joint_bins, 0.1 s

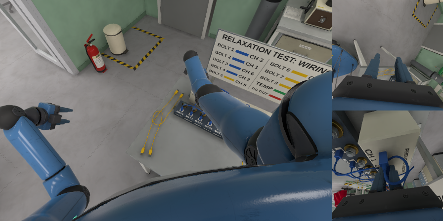R joints 15 43 36 -27 -100 127, 544 -445 985, -44 -35 -83, 62 -78 0, 15. L joints 17 14 112 26 -106 -134, 556 265 1124, 40 -32 -86, 67 -54 51, 40. Torso joints 838. Base. Head -21 60. Camera 92 -23 1747, 46 -18 -87, -36 -93 0

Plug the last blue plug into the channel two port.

128 128 128 128 128 128 76 128 128 128 128 128 128 108 128 128 128 128 128 128
